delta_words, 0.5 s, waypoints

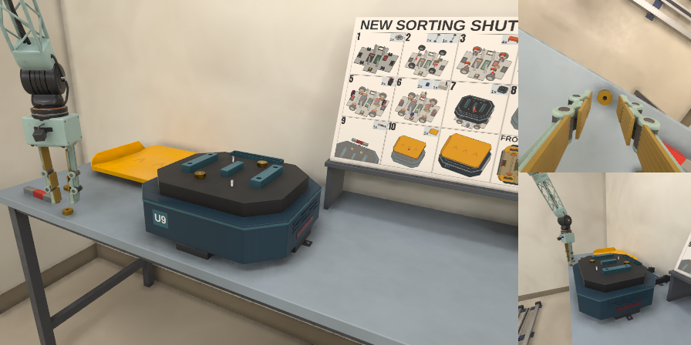R -568 445 976, 0 100 0, -100 0 8, 45. Base. Camera 510, 1 34 94, 100 -3 0

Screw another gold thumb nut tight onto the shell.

R left 1 down 36 away 1 B500500500
